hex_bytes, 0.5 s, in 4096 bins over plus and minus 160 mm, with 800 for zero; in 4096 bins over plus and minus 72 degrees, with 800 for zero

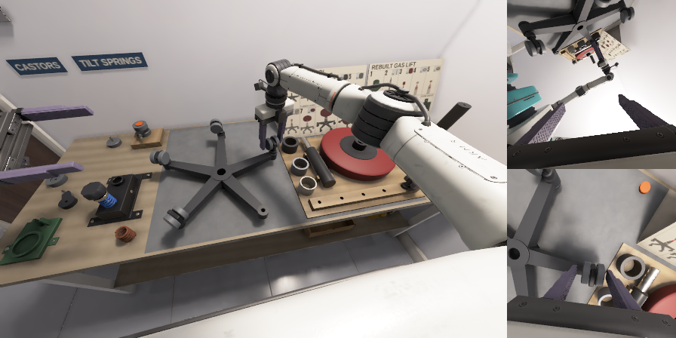R 71 451 515, 0 100 1, 86 0 51, 70. L -367 228 279, 98 0 20, -19 -31 93, 128. Base. Head -12 50. Camera 559, 0 77 64, 100 0 0

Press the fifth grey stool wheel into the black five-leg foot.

7EB81163080080080E742800800800800800800000800800800800800
